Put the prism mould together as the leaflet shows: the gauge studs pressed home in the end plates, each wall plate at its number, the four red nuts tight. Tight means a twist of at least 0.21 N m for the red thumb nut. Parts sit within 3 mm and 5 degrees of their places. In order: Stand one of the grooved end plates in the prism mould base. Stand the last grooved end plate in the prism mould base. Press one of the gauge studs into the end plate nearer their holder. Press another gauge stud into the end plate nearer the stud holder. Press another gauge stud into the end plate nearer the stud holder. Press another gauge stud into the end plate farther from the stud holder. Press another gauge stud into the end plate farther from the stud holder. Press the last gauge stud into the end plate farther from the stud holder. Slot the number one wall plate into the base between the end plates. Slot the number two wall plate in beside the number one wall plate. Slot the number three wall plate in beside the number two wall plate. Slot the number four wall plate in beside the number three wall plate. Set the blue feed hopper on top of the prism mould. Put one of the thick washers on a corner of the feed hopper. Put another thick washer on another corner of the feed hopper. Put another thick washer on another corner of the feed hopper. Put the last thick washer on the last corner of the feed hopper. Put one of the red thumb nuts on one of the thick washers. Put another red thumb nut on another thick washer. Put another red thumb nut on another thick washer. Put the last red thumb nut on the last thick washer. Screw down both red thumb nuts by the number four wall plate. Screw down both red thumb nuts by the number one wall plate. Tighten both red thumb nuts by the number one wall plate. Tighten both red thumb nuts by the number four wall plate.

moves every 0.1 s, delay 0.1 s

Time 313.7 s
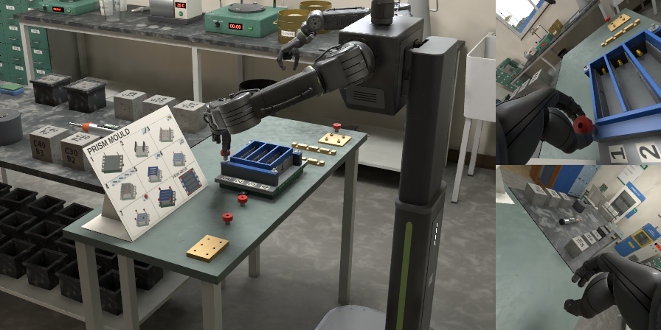C524 R536681884501600499403501524027t512519605i520559605m505560605r492534555l482533550e631630860 L478721775499600500480500402023t514479604i519444605m505444605r492464547l482465543e491654684

hold
hold
hold
L501501499500501500500t498476492m499511495
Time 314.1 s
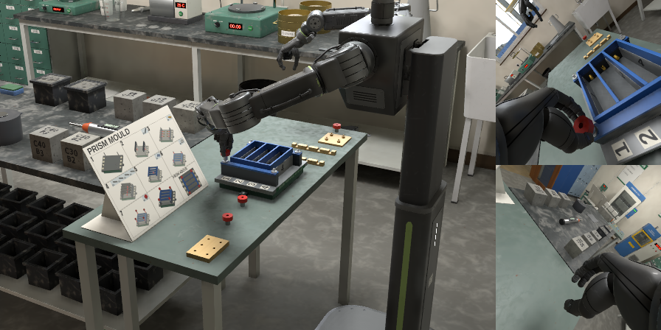C524 R536681884501600500403501524027t512519605i520559605m505560605r492534555l482533550e630630860 L478721775499600501465501406023t515479604i519444605m505444605r492464547l482465543e491655686

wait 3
L501500499t498482495i499509498m500509497
Lt499494499i500503499m500503499
L501499499t500501500i500499500m500499500
Lt500501500
L501497498t500501500i500498500m500498500
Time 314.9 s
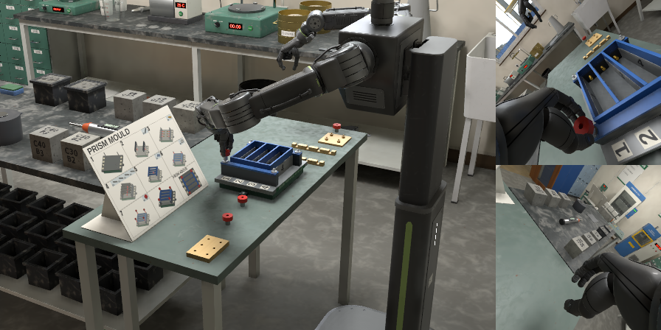C524 R536681884501600499403501524027t512519605i520559605m505560605r492534555l482533550e631630860 L478721775499600501464501407027t515482605i520443605m504443605r492464547l482465543e491655686

L501493498t500501500i500497500m500497500
L500488498t500504500i500494500m500494500r500501501l500500501
L500485498t499508500i500491500m501491500l500501503e496490500
L500484499t498506500r500502505
